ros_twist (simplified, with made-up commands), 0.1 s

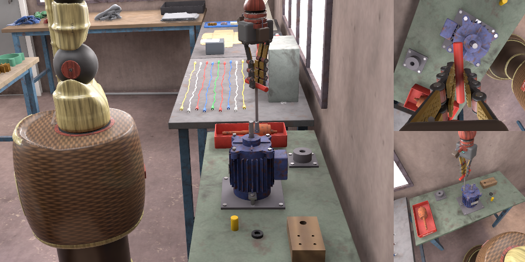R 551 -100 351, 0 0 -100, -96 -27 0, 13. Base. Camera 153 -1464 796, 14 91 -39, 98 -18 -5

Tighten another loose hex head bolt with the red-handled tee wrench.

twist: {linear: {x: -0.129, y: 0.034, z: 0.005}, angular: {x: 0.01, y: 0.04, z: 0.74}}
gripper: {position: 0.000}
cmd_vel: {linear: {x: 0.000, y: 0.000}, angular: {z: 0.00}}
